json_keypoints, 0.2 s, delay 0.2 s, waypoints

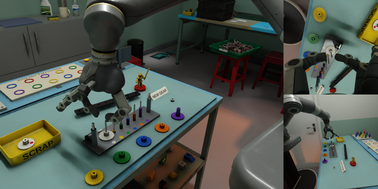R 513 226 122, 8 5 -100, 87 49 9, 21, tips 0 -23 157, 30 119 161, 0 21 160, -30 119 162. Base. Camera 34 471 493, 68 -55 -49, -62 -79 3
{"arm": {"points": [503.1, 219.9, 241.5, 494.9, 215.7, 120.1, 530.5, 235.7, 124.0], "thumb": [0.0, -23.1, 157.3], "index": [30.3, 119.5, 161.4], "middle": [0.0, 21.2, 159.7], "ring": [-30.3, 118.9, 161.6]}, "base": [0.0, 0.0, 0.000]}

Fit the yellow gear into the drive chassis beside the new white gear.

{"arm": {"points": [454.7, 259.0, 221.6, 451.3, 249.4, 100.3, 464.0, 288.5, 103.8], "thumb": [0.0, -23.1, 157.5], "index": [30.3, 123.6, 157.4], "middle": [0.0, 20.5, 159.7], "ring": [-30.3, 123.8, 157.4]}, "base": [0.1, 0.0, 0.000]}
